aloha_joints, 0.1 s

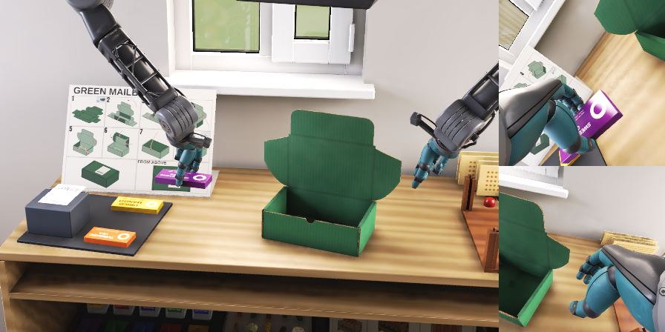R joints -64 72 -52 115 84 57 -20, -53 -278 204, 3 37 -93, 100 -7 0, 40, tips 15 20 124, 24 74 125, 6 74 125, -10 40 66. L joints -48 54 -67 106 -73 -75 115, -77 282 138, 0 24 -97, -100 -1 -1, 51, tips 15 -14 125, 24 -80 125, 6 -79 125, -10 -42 56. Torso joints 695. Base. Camera -1631 -410 867, 88 30 -38, 32 -95 1
[-0.836, 0.938, -1.174, 1.854, -1.277, -1.312, 2.001, 0.53, 0.015, -0.014, 0.125, 0.024, -0.080, 0.125, 0.006, -0.079, 0.125, -0.010, -0.042, 0.056, -1.122, 1.255, -0.903, 1.999, 1.458, 0.989, -0.340, 0.41, 0.015, 0.020, 0.124, 0.024, 0.074, 0.125, 0.006, 0.074, 0.125, -0.010, 0.040, 0.066, 0.695, 0.000, 0.000, 0.000]

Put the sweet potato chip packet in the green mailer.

[-0.792, 0.811, -1.175, 1.870, -1.259, -1.310, 1.833, 0.37, 0.018, -0.055, 0.112, 0.022, -0.059, 0.121, 0.006, -0.056, 0.118, -0.010, -0.042, 0.056, -1.122, 1.255, -0.902, 1.998, 1.458, 0.988, -0.340, 0.41, 0.015, 0.020, 0.124, 0.024, 0.074, 0.125, 0.006, 0.074, 0.125, -0.010, 0.040, 0.066, 0.695, 0.000, 0.000, 0.000]
